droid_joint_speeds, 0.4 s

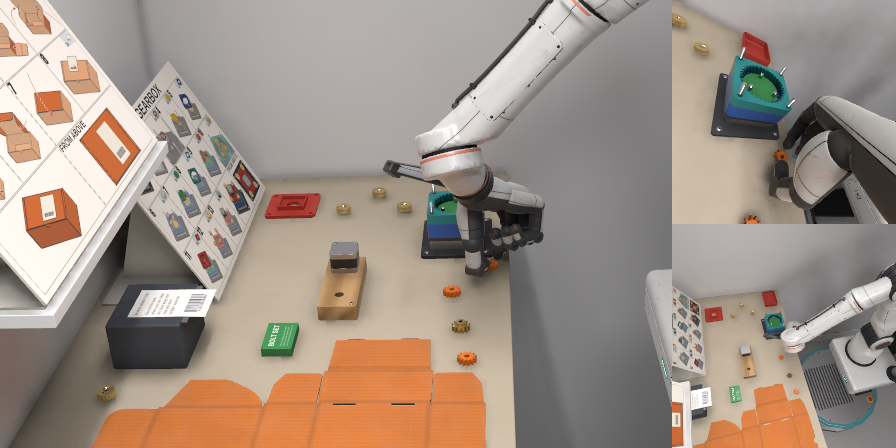R joints 2 11 126 -58 81 117, 417 -144 804, -1 -2 -100, -52 -85 2, 10, tips 24 44 155, 25 90 157, 9 62 105, -14 57 94, -30 56 85. Torso joints 405. Base. Camera 423 1433 1677, 13 -89 -44, -99 -11 -9

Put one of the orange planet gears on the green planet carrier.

[0.00, 0.00, 0.00, 0.00, 0.00, 0.00, 0.97, 0.000, 0.000, 0.000, 0.003, -0.010, 0.001, 0.000, 0.000, 0.000, 0.000, 0.000, 0.000, 0.000, 0.000, 0.000, 0.000, 0.000, 0.000, 0.000]
